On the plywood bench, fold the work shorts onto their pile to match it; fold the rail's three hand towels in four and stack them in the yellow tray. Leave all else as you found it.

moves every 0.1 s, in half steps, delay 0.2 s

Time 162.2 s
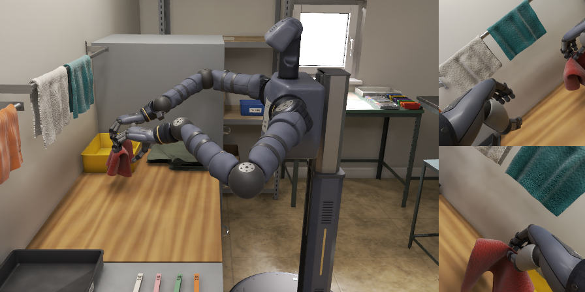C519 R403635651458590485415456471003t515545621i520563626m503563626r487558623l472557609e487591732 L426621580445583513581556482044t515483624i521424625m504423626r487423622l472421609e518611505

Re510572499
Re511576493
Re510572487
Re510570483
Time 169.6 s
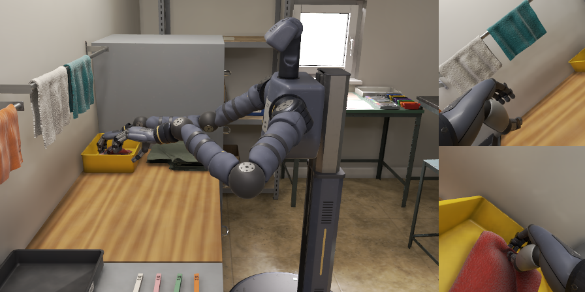C519 R370672715461592499408461498003t514544621i520562626m503563626r487556622l472556609e490632713 L426621580445583513581556482044t515483624i521424625m504423626r487423622l472421609e518612505

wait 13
Rt504522489i500480492m501488495r501495498
R498502502t503511496i500486496m501491497r500498499l500502500
Rt501495501i500495498m501497498r500504499l500506500
R496502499t500488503i500499499m501499499r500506499l500507500
R496502499t500484503i500502499m500502499r500509499l500507500
R496500499t499486502i500504499m500503499r500508500l500506500
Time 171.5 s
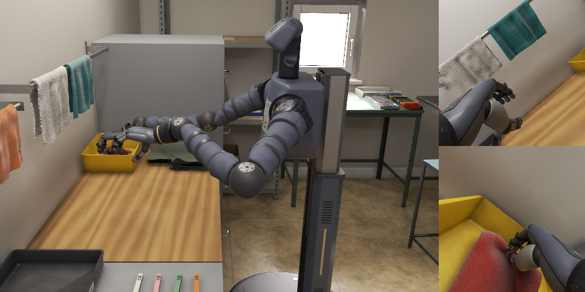C519 R370673716461592499408461498006t515541622i521562626m504562626r487559622l472560609e490632713 L426621580445583513581556482044t515483624i521424625m504423626r487423622l472421609e518612505

R496500499t500485501i500506500m500506499r500507500l500507500
R496498499t500487501i500504500m500504500r500503500
R498492500t500489500i500503500m500503500r500502500
R502482500i500501500
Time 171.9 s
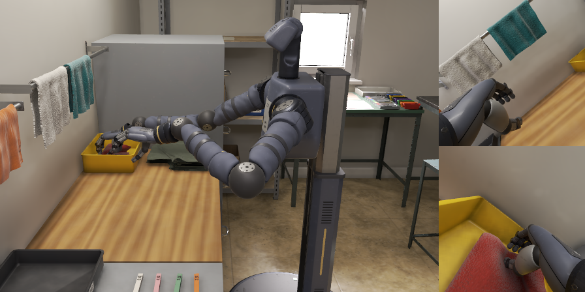C519 R369672715461592499408461498025t515527624i521567625m504567625r487568621l473569609e489630712 L426621580445583513581556482044t515483624i521424625m504423626r487423622l472421609e518612505

R506466499500500498500l500501500
R510448497t500498500
R515440492501502496500t500504500
R520446487501502494500t500507500
